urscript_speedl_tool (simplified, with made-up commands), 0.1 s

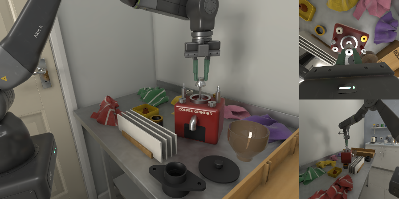R 169 168 644, 0 100 0, 99 0 -11, 23. Base. Camera 396, -2 35 94, 100 7 0

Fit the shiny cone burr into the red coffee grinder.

speedl(in_tool([-0.001, 0.002, 0.028, 0.00, 0.00, 0.00]), a=5)
rq_move(225)
set_base([0.000, 0.000, 0.00])
